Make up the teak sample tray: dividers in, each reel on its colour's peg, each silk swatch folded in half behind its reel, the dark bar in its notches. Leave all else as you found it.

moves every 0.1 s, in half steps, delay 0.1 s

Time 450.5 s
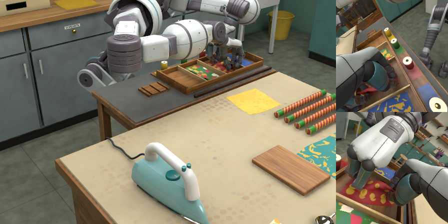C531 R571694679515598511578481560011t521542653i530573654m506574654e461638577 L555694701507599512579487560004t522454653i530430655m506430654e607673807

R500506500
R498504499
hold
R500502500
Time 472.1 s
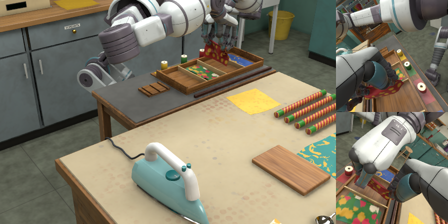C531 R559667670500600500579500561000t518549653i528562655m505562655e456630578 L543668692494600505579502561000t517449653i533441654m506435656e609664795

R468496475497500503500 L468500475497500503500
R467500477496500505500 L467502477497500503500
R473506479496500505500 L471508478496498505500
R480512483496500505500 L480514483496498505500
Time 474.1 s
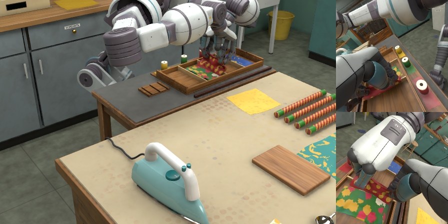C531 R559683670493600495579509561000t518549653i528562655m505562655e462631578 L543684692488599500579510561000t517449653i533441654m506435656e606678803

R517512514 L517512514501500496500
R515512513503500497500 L517512512
R515512511 L515510511503500497500
R515510511503500497500 L513508511
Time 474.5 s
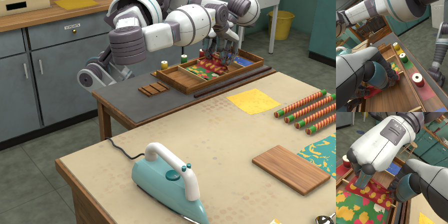C531 R563686673495600496579506561000t518549653i528562655m505562655e465631578 L547687695490599501579508561000t517449653i533441654m506435656e606678806

R515508511 L512506510503500497500
R513506511501500496500 L513506511503500497500
R513504511502500494500 L513506511503500497500
R513504511504500495500 L512506508503500497500
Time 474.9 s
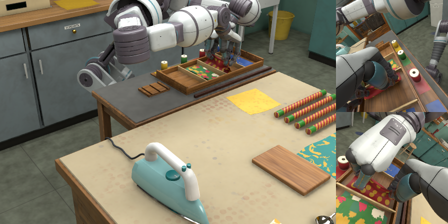C531 R566687676497600498579503561000t518549653i528562655m505562655e468630578 L549688697492600503579505561000t517449653i533441654m506435656e606678808

R513506511503500497500 L510506507
R513506511503500497500 L512504508501500496500
R512506510503500497500 L512504510501500496500
R510504507 L508504507503500497500
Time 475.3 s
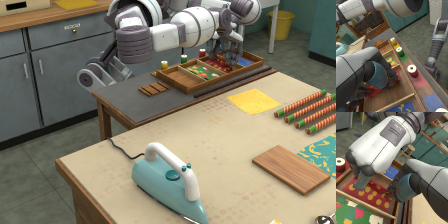C531 R569688678499600500579500561000t518549653i528562655m505562655e471630578 L552689699494600504579502561000t517449653i533441654m506435656e606677810

R507502504501500498500 L505504504
R505502504501500498500 L503502503
L503500503
hold
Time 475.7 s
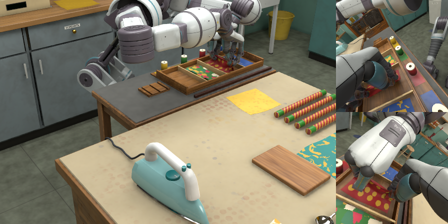C531 R570689679501600500579499561000t518549653i528562655m505562655e472630579 L553690700495600505579501561000t517449653i533441654m506435656e606677810

hold
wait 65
L500500500501500498500
R502502501501500498500 L502502501
R502504501503500497500 L501504503503502497500
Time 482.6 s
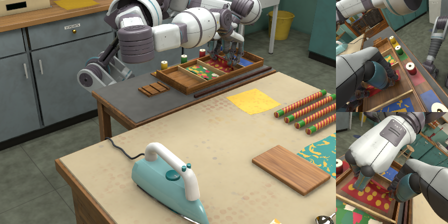C531 R570689679501600501579499561000t518549653i528562655m505562655e472630578 L553690700495600505579500561000t517449653i533441654m506435656e606677810

R503508503504500495500 L503506503503502497500
R505508504504500495500 L505506504504500495500
R505510504504500495500 L507508504504500495500
R505510504506500494500 L505508504504500493500
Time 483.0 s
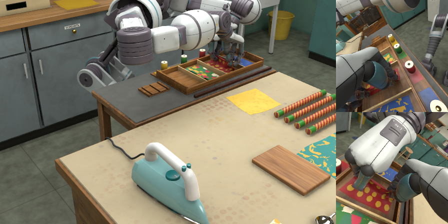C531 R571690679504600503579495561000t518549653i528562655m505562655e471631578 L554691701499600508579496561000t517449653i533441654m506435656e606675810

R505510504504500493500 L505508504504500493500
R503508503504500493500 L505506504504500493500
R503508503504500495500 L505506504504502495500
R505508504506500495500 L505504504504502495500
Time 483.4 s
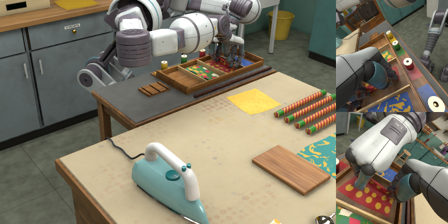C531 R572692680509599506579489561000t518549653i528562655m505562655e469633578 L555693701503599511579491560000t517449653i533441654m506435656e607674809

R505506504506500494500 L505504504506500495500
R503506503504500493500 L503504503504500495500
R502506501504500495500 L501504503504500495500
R502504501 L501502503
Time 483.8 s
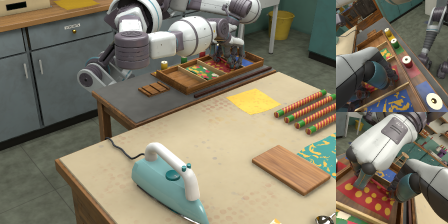C531 R573694681512599510578484560000t518549653i528562655m505562655e468635578 L556693702506599514579487560000t517449653i533441654m506435656e607672808

R502502501 L502502501503500499500
hold
hold
hold
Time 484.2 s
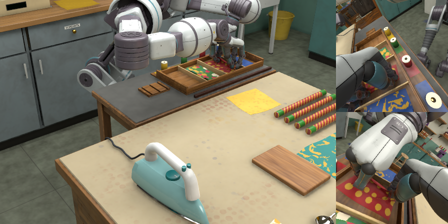C531 R573694681513599510578484560000t518549653i528562655m505562655e468635577 L557694702507599515579485560000t516449653i533441654m506434656e607672808

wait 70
L498500499
R499500497500498500500 L497500497498498499500
L495500496
R497500497497498501500 L495500496499498502500
R495500496497496501500 L493500496499498502500
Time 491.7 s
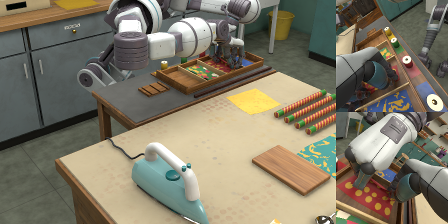C531 R573694681512599510577484561000t518549653i528562655m505562655e467635577 L556694702507599514578486561000t516449653i533441654m506434656e607672808

R495500496499496502500 L494500494499496502500
R497500497499496502500 L494500494497496501500e501498503
R497500497499498504500 L494500494497496503500
R497500497497496503500 L495500494
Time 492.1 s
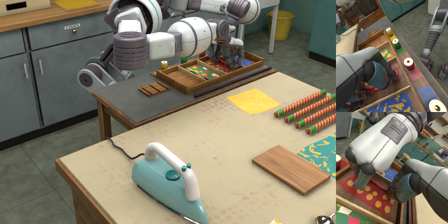C531 R572694680511599509576486563000t518549653i528562655m505562655e467635577 L554694700505599513577488563000t516449653i533441654m506434656e607672808

R497500497 L494500494499496502500
R495502496499496502500 L494500494499496502500
L494500494
R497500497499498502500 L495500496497498501500
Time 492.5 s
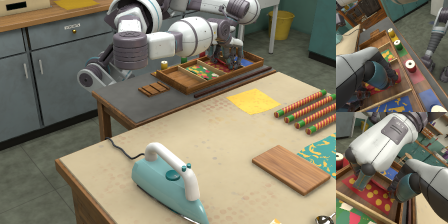C531 R571694679509599508575488565000t518549653i528562655m505562655e467635577 L553694699503599513576489565000t516449653i533441654m506434656e607673807

R499500497497498501500
L498500499
hold
hold
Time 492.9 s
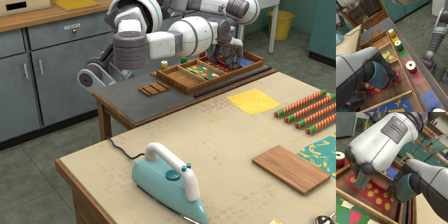C531 R571694679508599507574489566000t518549653i528562655m505563655e467635577 L552694699503599512575490565000t516449653i533441654m506434656e607673807

hold
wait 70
R500502500 L502502501494498505500
R498504499499502502500 L504504501491500510500
L505504504488500511500
